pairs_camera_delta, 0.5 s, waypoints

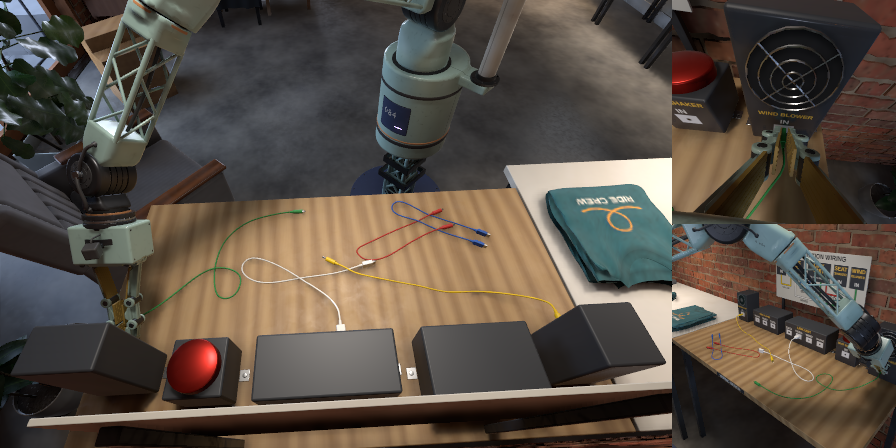R -454 234 696, 1 98 19, -100 1 0, 10. Camera 770, -1 -58 -82

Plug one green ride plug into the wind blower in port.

position x=+0 y=-2 z=+1 rotation rx=-0.1 ry=+0.1 rz=-0.2 grip=-10
